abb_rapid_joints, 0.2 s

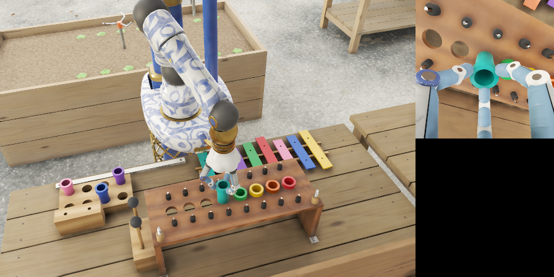R joints 32 30 48 105 -27 56 -56, 497 38 233, -1 0 -100, 12 99 0, 35, tips 0 -27 146, 22 13 145, -21 12 145. Torso joints 540. Base. Camera 1166 -155 1040, -72 17 -67, 25 97 -3
MoveAbsJ [31.9,30.3,47.7,105.5,-26.7,56.5,-55.6], vmax, fine, tool0;
g_MoveTo 34.9;
Set_thumb [0.0,-26.7,145.6];
Set_index [22.0,12.5,145.3];
Set_middle [-21.3,11.8,145.3];
Set_torso [539.8];
Set_base [0.0,0.0,0.0];

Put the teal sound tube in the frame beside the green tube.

MoveAbsJ [29.7,33.4,44.9,107.8,-29.8,51.5,-53.2], vmax, fine, tool0;
g_MoveTo 20.0;
Set_thumb [0.0,-12.5,140.2];
Set_index [2.3,2.4,135.5];
Set_middle [-3.0,1.2,136.2];
Set_base [0.0,-0.1,0.0];
